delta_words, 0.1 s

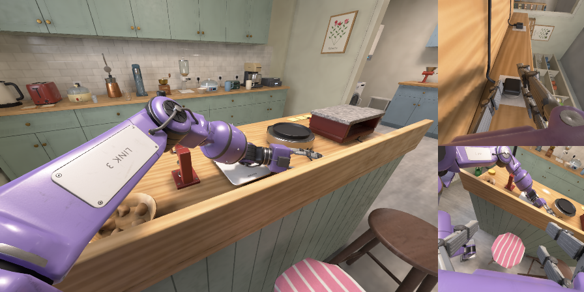R 307 60 14, -49 63 61, 74 -7 67, 128. L 347 323 466, 99 8 -12, 11 -95 30, 39. Head 19 29. Camera 390, 0 48 88, 100 0 0

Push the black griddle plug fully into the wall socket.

R right 0 open 1 L away 1 tipaway 0 open 13 E499500
